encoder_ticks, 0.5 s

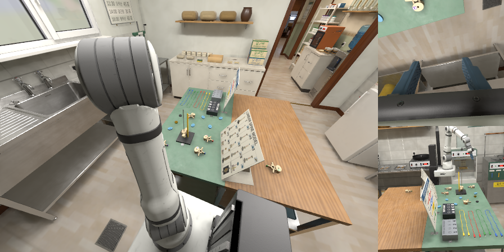R joints 52 7 111 18 51 -56, 396 -347 356, 32 -3 -95, 11 99 0, 64. Torso joints 520. Base. Head -68 43. Camera -45 73 777, 28 -68 -68, -93 -38 0
2641,2122,3307,2249,2626,1413,64,520,0,0,2048,1276,2532

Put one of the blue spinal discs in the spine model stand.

2747,2255,3380,2651,2385,1041,64,520,0,0,2048,1277,2532
